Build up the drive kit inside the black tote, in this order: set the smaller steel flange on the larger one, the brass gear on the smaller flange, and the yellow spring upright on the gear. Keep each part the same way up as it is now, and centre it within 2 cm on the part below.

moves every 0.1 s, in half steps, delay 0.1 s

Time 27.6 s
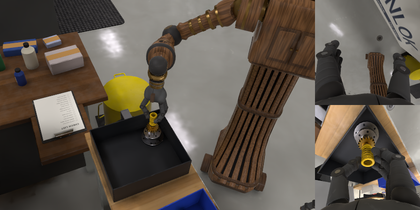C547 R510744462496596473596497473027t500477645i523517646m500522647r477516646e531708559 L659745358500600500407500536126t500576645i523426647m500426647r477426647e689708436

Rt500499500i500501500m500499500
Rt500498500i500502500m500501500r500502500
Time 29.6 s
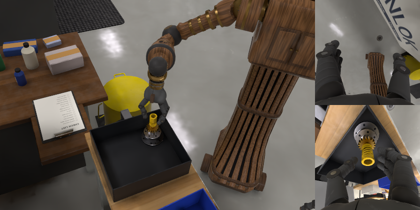C547 R510742462496596473596497473058t500462645i523537647m500538647r477537647e530706560 L659745358500600500407500536126t500576645i523426647m500426647r477426647e689708436

R512422508t500478500i500521500m500521499r500521500 L504498502
R520410517m500513499
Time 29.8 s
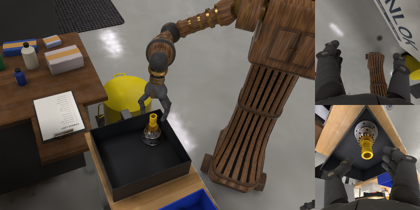C547 R511731463496596473596497473091t500446646i523554647m500555647r477555647e527701560 L659745358500600500407500536126t500576645i523426647m500426647r477426647e689708436

R527410525t500492499 L500500500
R529422526
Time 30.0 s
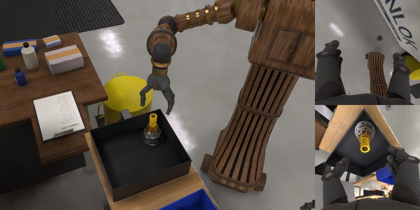C547 R514723466495596473596497473098t500442645i523557647m500557647r477557647e523691564 L659746358500600500407500536126t500576645i523426647m500426647r477426647e689708436

R524442524
R515464515
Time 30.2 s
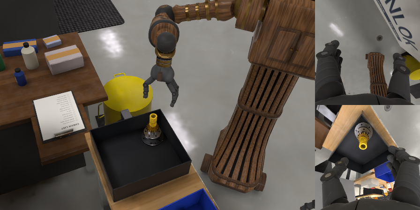C547 R517717468495596473596497473099t500441645i523558647m500557647r477558647e520680568 L659745358500600500407500536126t500576645i523426647m500426647r477426647e689708436

hold
R500498500
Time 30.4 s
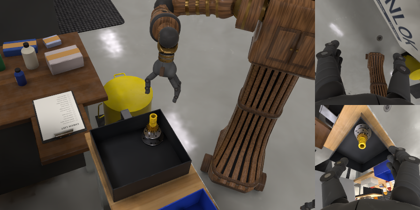C547 R518715469495596473596497473099t500441645i523558647m500557647r477558647e520676569 L659745358500600500407500536126t500576645i523426647m500426647r477426647e689708436

hold
hold
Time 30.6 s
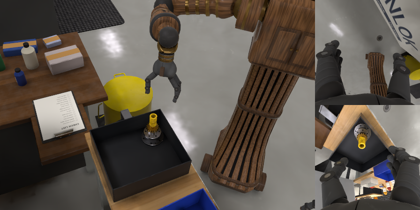C547 R517715469496596473596497473099t500441645i523558647m500557647r477558647e520676569 L659745358500600500407500536126t500576645i523426647m500426647r477426647e689708436

hold
R502498501
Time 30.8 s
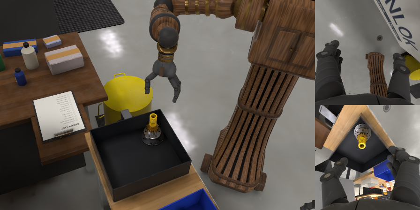C547 R517715469496596473596497473099t500441645i523558647m500557647r477558647e520676569 L659745358500600500407500536126t500576645i523426647m500426647r477426647e689708436

hold
hold
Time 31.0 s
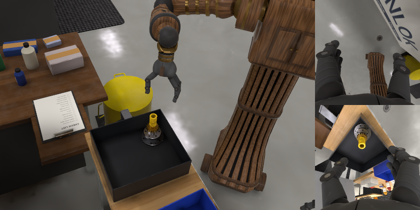C547 R517715469496596473596497473099t500441645i523558647m500557647r477558647e520676569 L659745358500600500407500536126t500576645i523426647m500426647r477426647e689708436

hold
hold
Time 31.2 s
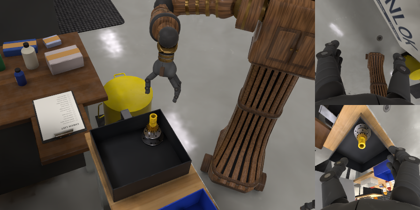C547 R517715469496596473596497473099t500441645i523558647m500557647r477558647e520676569 L659745358500600500407500536126t500576645i523426647m500426647r477426647e689708436

hold
hold
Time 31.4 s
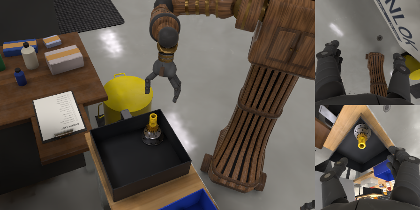C547 R517715469496596473596497473099t500441645i523558647m500557647r477558647e520676569 L659745358500600500407500536126t500576645i523426647m500426647r477426647e689708436

hold
hold
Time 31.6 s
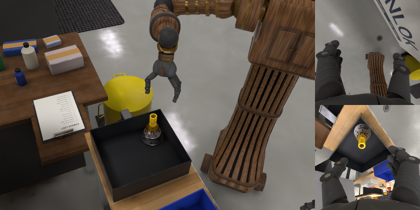C547 R517715469496596473596497473099t500441645i523558647m500557647r477558647e520676569 L659745358500600500407500536126t500576645i523426647m500426647r477426647e689708436

hold
hold
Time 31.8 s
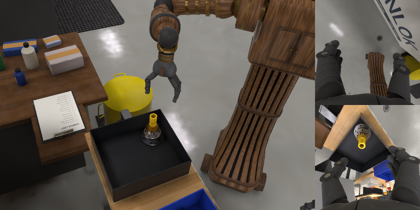C547 R517715469496596473596497473099t500441645i523558647m500557647r477558647e520676569 L659745358500600500407500536126t500576645i523426647m500426647r477426647e689708436

hold
hold
hold
hold
hold
hold
hold
R501498503 L501498503
hold
L503500499
hold
hold
hold
hold
hold
hold
hold
hold
hold
hold
hold
hold
hold
hold
hold
hold
hold
hold
hold
hold
hold
hold
R502498505
L499498502
L498498499
L498500499
hold
R499500502
hold
hold
R503498499
hold
hold
R500500500
hold
hold
hold
hold
hold
hold
hold
hold
hold
R501498503
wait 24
L499498502
R501498503
L498498499
hold
hold
hold
hold
R501498503
R502500501
hold
hold
R500498500
hold
hold
hold
hold
hold
hold
hold
hold
hold
hold
hold
R501498503
L501498503
L500500500
L501502498
hold
hold
hold
hold
hold
hold
hold
hold
hold
hold
hold
hold
hold
hold
hold
hold
hold
hold
hold
L499498502
R502498505
L497498501
R498500499
hold
hold
hold
L501498503
L504498502
L502500501
done
